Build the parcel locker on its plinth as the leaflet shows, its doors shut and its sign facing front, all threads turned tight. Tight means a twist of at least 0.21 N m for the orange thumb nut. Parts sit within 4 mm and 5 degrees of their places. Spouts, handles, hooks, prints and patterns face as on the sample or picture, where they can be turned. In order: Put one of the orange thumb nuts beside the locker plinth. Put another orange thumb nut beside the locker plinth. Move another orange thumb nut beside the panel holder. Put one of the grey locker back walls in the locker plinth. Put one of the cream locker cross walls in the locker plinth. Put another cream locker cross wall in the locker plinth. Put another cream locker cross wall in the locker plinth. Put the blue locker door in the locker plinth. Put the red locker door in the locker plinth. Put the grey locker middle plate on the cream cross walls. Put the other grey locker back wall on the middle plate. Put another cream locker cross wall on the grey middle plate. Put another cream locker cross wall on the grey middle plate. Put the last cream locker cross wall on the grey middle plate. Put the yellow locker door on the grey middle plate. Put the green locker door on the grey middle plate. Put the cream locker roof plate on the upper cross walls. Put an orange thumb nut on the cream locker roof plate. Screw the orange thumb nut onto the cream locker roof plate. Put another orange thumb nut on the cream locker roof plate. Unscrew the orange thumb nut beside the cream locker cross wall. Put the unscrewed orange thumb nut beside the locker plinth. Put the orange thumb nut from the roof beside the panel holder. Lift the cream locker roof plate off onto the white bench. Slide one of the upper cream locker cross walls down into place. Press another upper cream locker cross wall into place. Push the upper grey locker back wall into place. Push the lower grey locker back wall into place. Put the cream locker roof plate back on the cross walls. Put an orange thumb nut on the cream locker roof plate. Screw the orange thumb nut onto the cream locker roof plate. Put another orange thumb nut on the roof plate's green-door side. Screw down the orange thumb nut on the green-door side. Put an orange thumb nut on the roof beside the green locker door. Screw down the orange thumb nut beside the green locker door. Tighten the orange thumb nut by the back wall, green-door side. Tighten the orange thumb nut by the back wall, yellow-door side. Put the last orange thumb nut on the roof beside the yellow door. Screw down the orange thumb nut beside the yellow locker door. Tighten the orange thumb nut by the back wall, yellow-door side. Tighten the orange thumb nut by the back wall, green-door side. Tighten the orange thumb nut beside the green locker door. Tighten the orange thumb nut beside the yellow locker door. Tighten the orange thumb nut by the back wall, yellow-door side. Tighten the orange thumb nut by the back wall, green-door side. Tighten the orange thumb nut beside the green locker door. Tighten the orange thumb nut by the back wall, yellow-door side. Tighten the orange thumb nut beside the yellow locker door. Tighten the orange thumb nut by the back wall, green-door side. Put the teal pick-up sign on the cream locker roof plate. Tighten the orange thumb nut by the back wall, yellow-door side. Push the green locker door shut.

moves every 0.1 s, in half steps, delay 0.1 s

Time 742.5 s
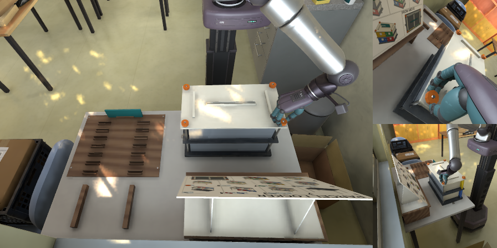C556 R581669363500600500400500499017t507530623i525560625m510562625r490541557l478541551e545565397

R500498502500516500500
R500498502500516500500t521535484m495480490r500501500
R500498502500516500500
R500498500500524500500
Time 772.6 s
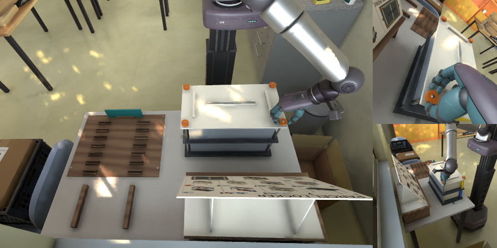C556 R581668363500600500402500520024t515526624i523566625m506564625r490540566l479539560e545568397

R498498502500464500500i500496500m500501500
R500498502500464500500
R500498502500464500500t501508499i500498500m500496499l500500499
R500498502500466500500t502521494i499492497m500489496r500501498l500500498
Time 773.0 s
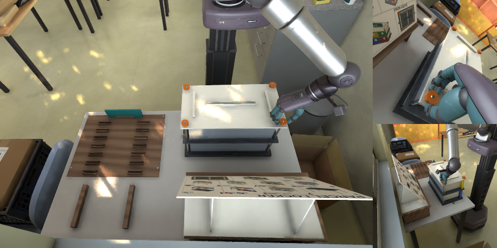C556 R581668363500600500400500500025t515525624i524564626m506564625r490540566l479539560e545565397

R498498502500466500500t502522494i499491497m500488496r500500497l501500497
R498498502500466500500t501522493i498490496m500488495
R498498502498464500500t500523492i498489496m499487494r500500497l501501497
R498498502500464500500t499524491i498488496m499486494r500500497
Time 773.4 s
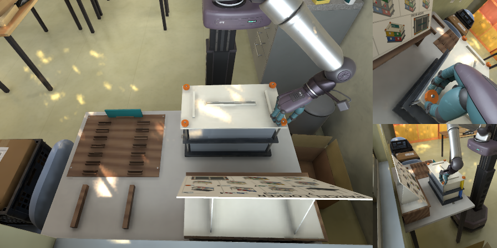C556 R581668364500600500402500480020t518528624i523563625m506562625r490540563l479539557e544562398

R498498502500466500500t499527489i499487495m499485493l500500498
R498498502500476500500t498530487i498485494m500484492r500500497l500500498
Rt497531487i498484494m500484492l500500498
Rr500501497l500501498
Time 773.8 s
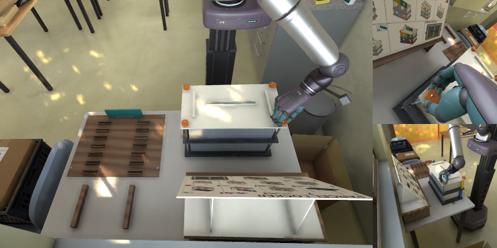C556 R581669364499600500407500464018t520529623i523563625m505561625r490540560l479540554e543560399

Rt495531487l500501498
hold
Rt494531486r500501499
R498498502500510498500l500501499
R498498502500528498500
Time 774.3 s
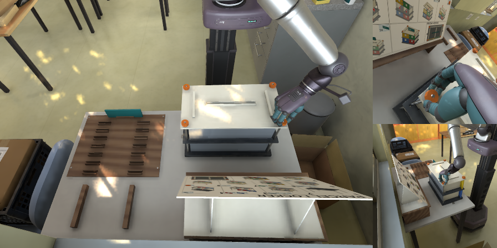C556 R581669364500600500407500463018t520529624i523563625m505561625r490541557l478541552e543560399

R498498502500546500500t493531486r499501499
R498498502500560500500e510534490
R498498504500566500500
R496498504500564500500t498531487i498486495m500482492r500501499
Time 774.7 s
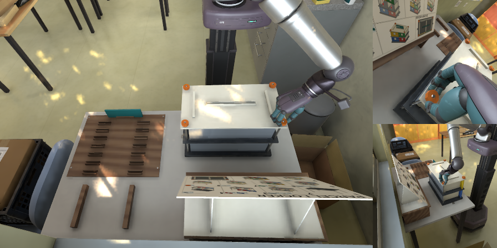C556 R581669363500600500401500484018t515529623i524562624m505563625r490542556l478542551e544563398

R498498506500558500500
R498498506500548500500
R498498506500542500500t504531488i497489496m500481491
R498498508500536500500t507531488
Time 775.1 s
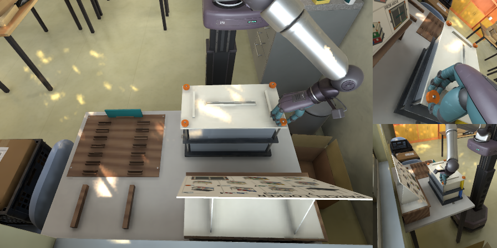C556 R581669363500600500402500519017t509530623i525560624m505563625r490543556l478542551e545568397

R498498508500536500500
R498498508500536498500t510531488
R498498508502536498500
R500498510502536498500t514531488i497490496m501480490
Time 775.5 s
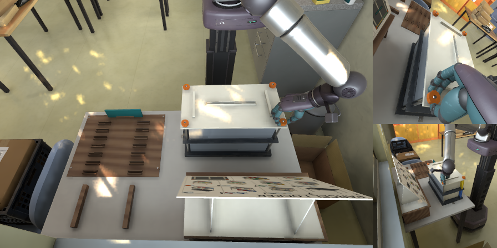C556 R581669362500600499409500541016t505530622i524559624m504563625r490543556l478542551e545571396

R500496510502532500500
R502496510500526500500t517531488
R500498504500518500500
R500498502500514498500t517532487i498488495m496482491
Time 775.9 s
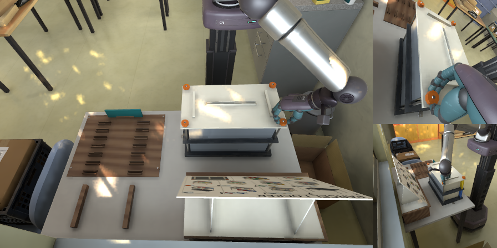C556 R581669363499600500417499556017t506530623i523560624m509562625r490543556l478542551e545573396

R500498502500512498500
R500498502500514498500t518532486
R498498502500518500500
R494496500498526500500t517530487i496483494m502488494
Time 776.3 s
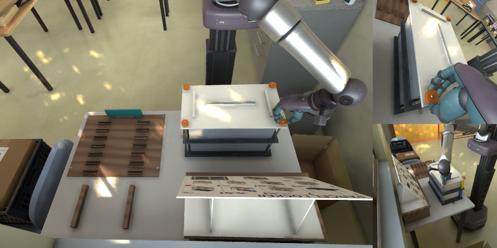C556 R582669364500600501421500562013t508532622i525563625m503557623r490543556l478542551e545574395

R494496500498532500500
R494496500498536500500t517530487i495481493
R494496498500534500500
R494498498500526500500t519530486i495481492
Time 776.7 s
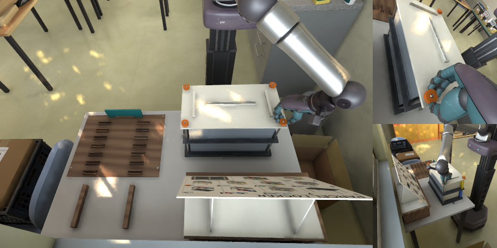C556 R582669364500600500433500574013t509532622i524563625m505557623r490543556l478542551e544576395

R490498494498520500500
R488496494498516500500
R488496494498514500500m500492496
R488496494498514500500
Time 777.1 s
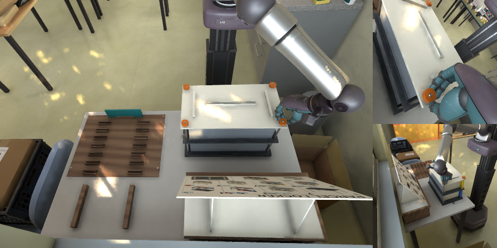C556 R583669365500600501441499581011t510533622i522563625m506555622r490543556l478542551e543577395

R486496494498512500500
Rt519529486
R486496492
hold
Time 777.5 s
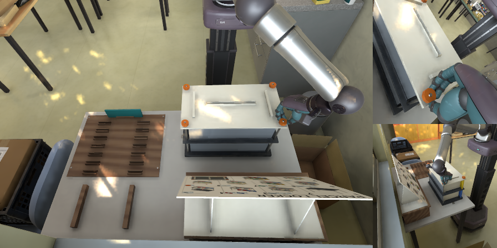C556 R583669365501600501446499584010t510533622i522563625m506554622r490543556l478542551e542577395

Ri498480492m500496498
hold
R498498502500500500500
hold
hold
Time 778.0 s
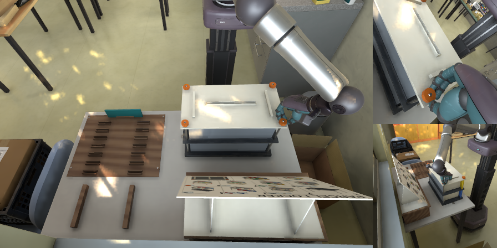C556 R583669365501600502445499584008t512534622i521564625m506551620r490543556l478542551e543578395

Rt518528486i499479491m499500500
hold
Rt516527487i499481492m500497498
hold
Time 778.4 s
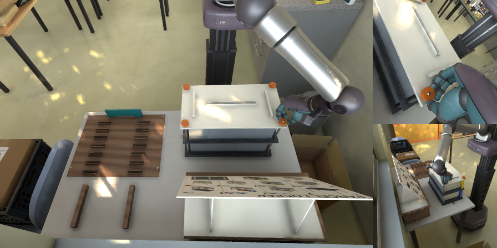C556 R584669365501600502445499584008t515534622i523564625m505550620r490543556l478542551e543578395

R488498498i497479492
R498498502500500500500
hold
hold
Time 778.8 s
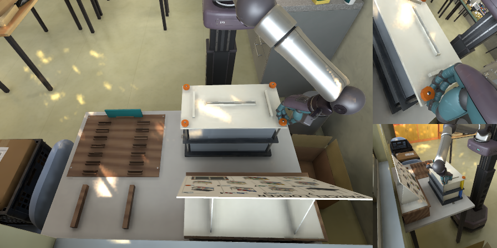C556 R585669366502600502445499584004t519535622i521562624m506547618r490543556l478542551e543578395

Rt510529487i499478492m500496500
Rt507527488
Rt506527488i499479492m499496500
Rt506528487i498477491m499496499
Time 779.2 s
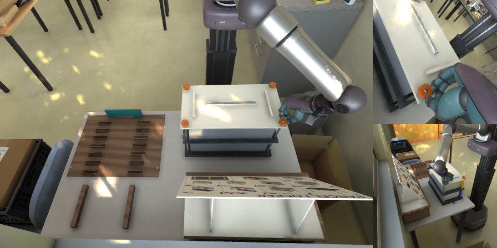C556 R586669366502600503445499584000t520538622i522559625m505543618r490543556l478542551e544578395

hold
R480498494t505516494i500488496m500499500
R468496491496500504500t501499500i504505502m501502501
R460496489t500494500i504514504m501504501
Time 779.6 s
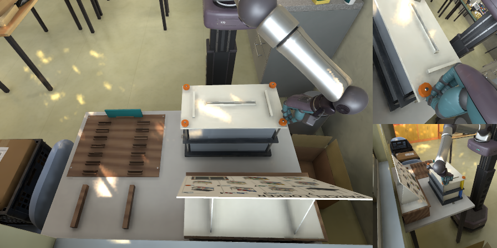C556 R587669366502600502445499584000t521539622i519548621m505541618r490543556l478542551e544578395

R458498487494496504500t499493500i502517504m501506501
R460498487496478504500t498489500i502524504m501517503r500499502l500499501
R460498487496442504500t497489501i503526505m501516504r500499504l501498503
R460498489496428506500t496491502i505535505m501517505l501498506
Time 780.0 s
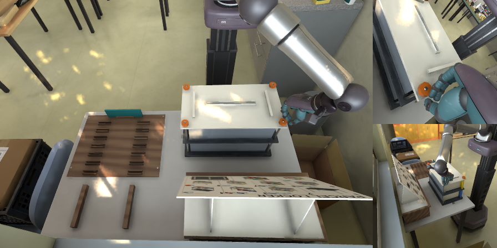C556 R587668365502600501435501576010t519528623i519550620m506556621r490542558l478541552e544576395

R460498489496444506500i507536505m500513504r500499506l501498504
Rt498498501i508541505m500510503l500500502
R458500483t499499500i510545504r500500503l500500502
R464502481498498502500t499500500i510536500r500500502
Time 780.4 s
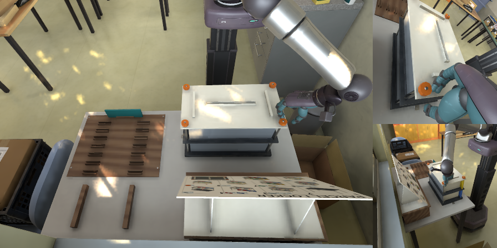C556 R581668364500600500420500559040t516523624i526586625m507569625r490541563l478539556e544573396

Ri500493501r500500502
Rt499502500i496478501l500500502
R504498506i495477501r500500502
Ri497487500r500499501
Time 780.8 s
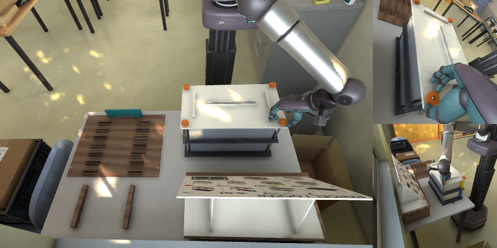C556 R581668364500600500419500558034t515523624i525575625m507570625r490541565l478539559e544574395

Rt500503500i499496500m500495500l501500501
Ri500495500
R498498502500498500500t500504500i500495500m500495500
R500498502500494500500t500499500i500495500m500495500
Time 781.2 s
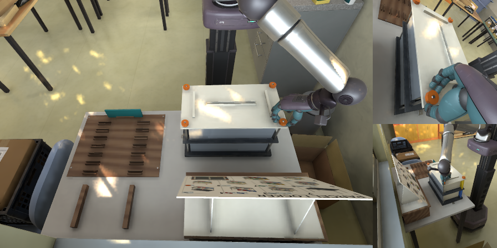C556 R581669363500600500419500558026t515525624i524568625m507565625r490540566l479539560e544574395

R500498502500490500500i500495500m500495500
R498498502500480500500i500495500m500499500
R498498502498470500500i500495500
R500498502498464500500i500494500
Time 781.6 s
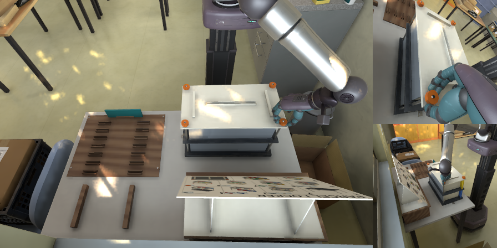C556 R581668364500600501415500552025t515524624i524563626m507564626r490540566l479539560e545573396

R500498502500460500500t501506499i499497499m500496499
R500498502500460500500t502518496i498492497m499490497r500501498l500500498
R500498502500460500500t503527491i497487494m499486494r500500497
R498498502500460500500t503531488i497482493m499484492l501500497
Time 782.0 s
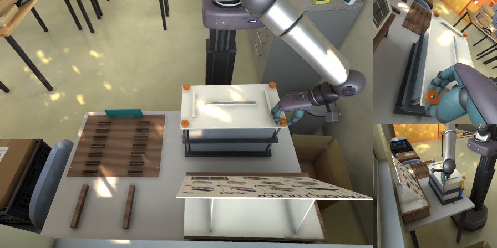C556 R581669364500600500404500529020t516527624i523563626m506561625r490540564l479539558e545570396

R498498502500458500500t503533486i497480492m499484491r500500497
R498496500500458500500t502532487m499484492r500500497l501501497
R498496500500460500500t501530488i498481493m499485493r500500497
R498496502500460500500t500524492i498484495m500489495r500500497l500500498
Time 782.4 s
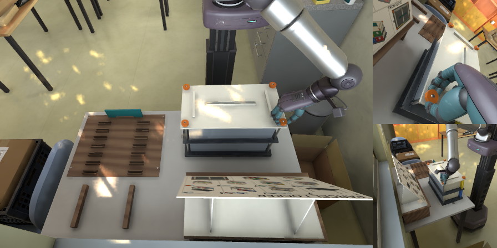C556 R581669364500600500400500508018t516528624i523563625m505561625r490540561l479540555e545567397

R498496502498460500500r500500497l500500498
R498498502498460500500t501522492i497486495l500500498
R498498502500460498500r500501498l500501498
R498498502500472498500l500501498
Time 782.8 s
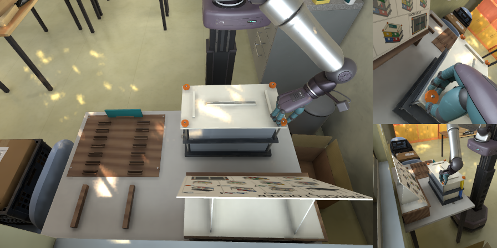C556 R581669363500600500402500482019t515528624i524562626m506561625r490540558l479540553e544563398

R500496502500484500500t502524491i498485494r500501499
Rt501523492i498486495r499501499l500501499
Ri498487495
Rt502526491i497485494m500487494r499501499
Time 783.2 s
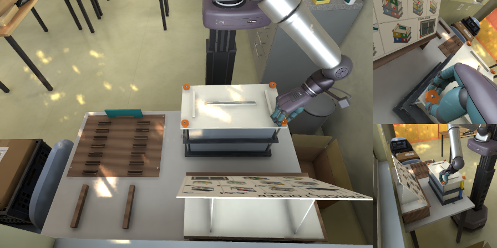C556 R581669363499600500403500475019t514528624i524562626m506561625r490541557l478541551e543562398

Rt503529489i497483493m500485493r500501499
Rt503533487i497481493m500484492r500502499
hold
hold
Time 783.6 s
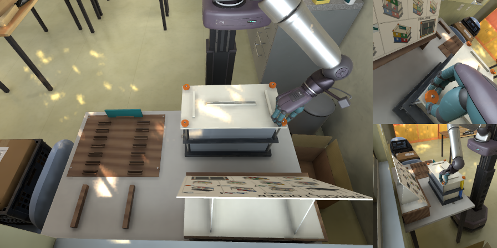C556 R581669364499600500403499475019t514528624i524562626m507561625r490543556l478542551e544562398

hold
hold
hold
hold
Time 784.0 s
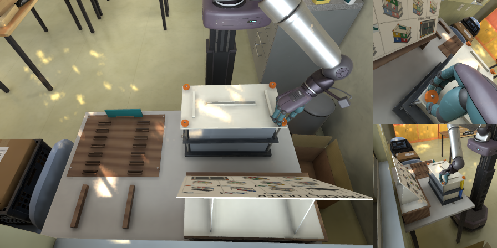C556 R581669363499600500403499475019t513528624i524562626m507562625r490543556l478542551e544562398

Rt505532486
hold
hold
hold
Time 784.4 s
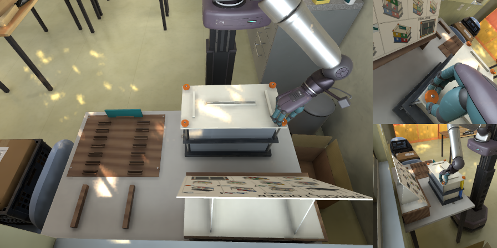C556 R581669364499600500403499475018t513529624i524562626m508562625r490543556l478542551e544562398

hold
hold
hold
hold
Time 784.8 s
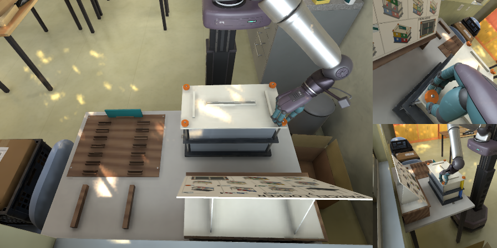C556 R581669364499600500403499475018t513529623i524562626m508562625r490543556l478542551e544562398

hold
Rt506532486m498482491
hold
hold
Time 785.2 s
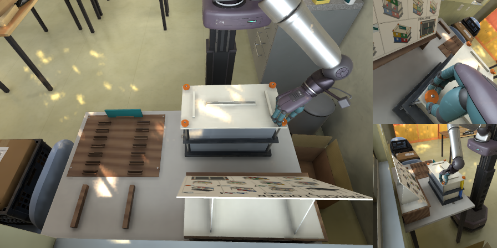C556 R581669364499600500403499475019t514528623i524562626m508562625r490543556l478542551e544562398

hold
hold
hold
hold
